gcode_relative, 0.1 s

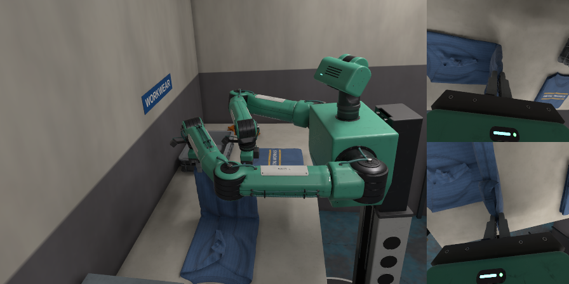R 401 -111 285, -3 -13 -99, -18 -97 14, 6. L 608 -143 294, -2 -14 -99, -17 -98 14, 5. Base. Camera 457 1122 1016, 6 -90 -43, -100 -2 -9

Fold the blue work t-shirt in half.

T1 G91 G1 X0.1 Y-3.0 Z0.0 A0.1 B0.0 C-0.2 S6.9
T2 G91 G1 X0.1 Y-4.0 Z-0.1 A-0.2 B0.2 C-0.2 S6.4
M100 (base) -0.5 2.2 0.2
